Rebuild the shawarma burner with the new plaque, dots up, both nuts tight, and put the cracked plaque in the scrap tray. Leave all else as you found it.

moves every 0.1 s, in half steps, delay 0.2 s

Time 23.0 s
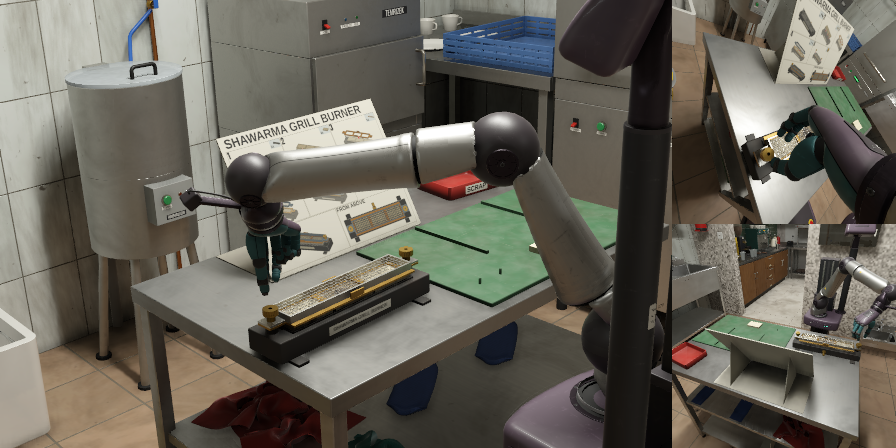C521 R465654589500600500518500598034t515522625i524571625m506571626r490540567l478539560e550591546

R502522499500560500500
R503518501500552500500
R504512501499536498500
hold
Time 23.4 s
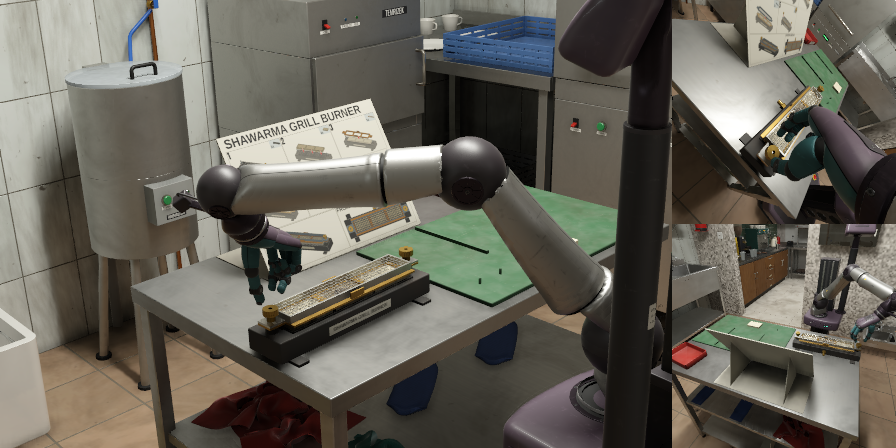C521 R465658589500600500553500585034t515522625i524571625m506571626r490540567l478539560e540599546

hold
hold
R502498499
hold
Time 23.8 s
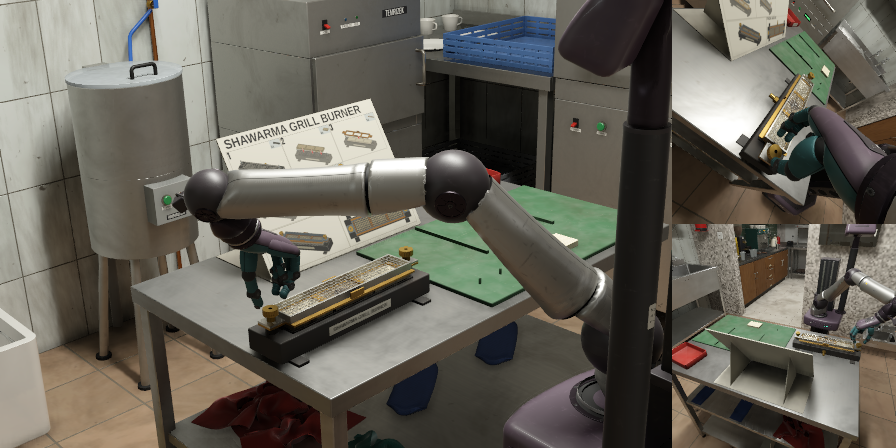C521 R465660589500600500566500575034t515522625i524571625m506571626r490540567l478539560e535603547

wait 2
R504502499
R503506497
R503510497501500502500
R502512495
R505514496
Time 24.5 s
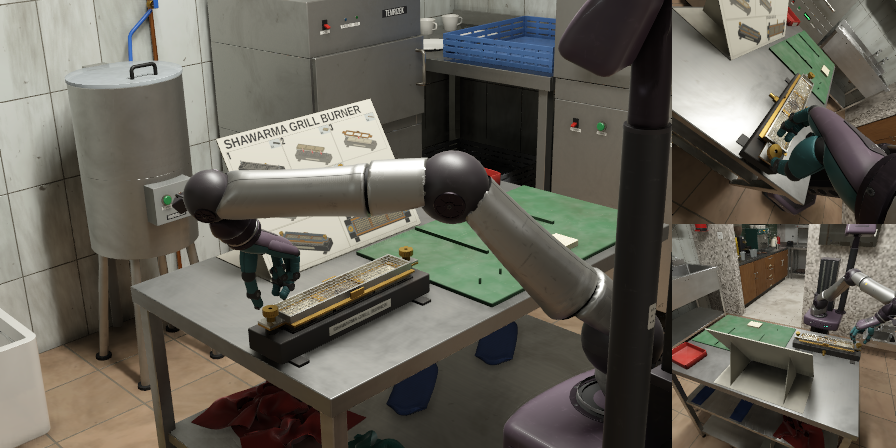C521 R465660589501600500566500575034t515522625i524571625m506571626r490540567l478539560e535603547

R503512497
R504512499
R504512499
R504514499
